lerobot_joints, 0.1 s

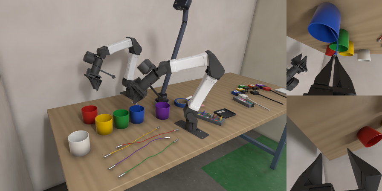R joints -7 -15 119 48 82 9, 339 -303 123, 47 8 -88, 19 96 19, 75. L joints 46 -22 127 29 91 2, 281 69 143, 51 -51 -70, 70 72 -2, 8. Camera 843 819 583, -59 -71 -39, -78 63 2
{"right_j1.pos": -6.9, "right_j2.pos": -15.0, "right_j3.pos": 119.4, "right_j4.pos": 48.1, "right_j5.pos": 82.0, "right_j6.pos": 9.2, "right_grip.pos": 100, "left_j1.pos": 46.4, "left_j2.pos": -21.7, "left_j3.pos": 126.8, "left_j4.pos": 28.9, "left_j5.pos": 90.9, "left_j6.pos": 2.3, "left_grip.pos": 10}

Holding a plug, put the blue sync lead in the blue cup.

{"right_j1.pos": -6.9, "right_j2.pos": -15.0, "right_j3.pos": 119.4, "right_j4.pos": 48.1, "right_j5.pos": 82.0, "right_j6.pos": 9.2, "right_grip.pos": 100, "left_j1.pos": 48.4, "left_j2.pos": -10.2, "left_j3.pos": 119.4, "left_j4.pos": 26.4, "left_j5.pos": 91.3, "left_j6.pos": 2.5, "left_grip.pos": 0}
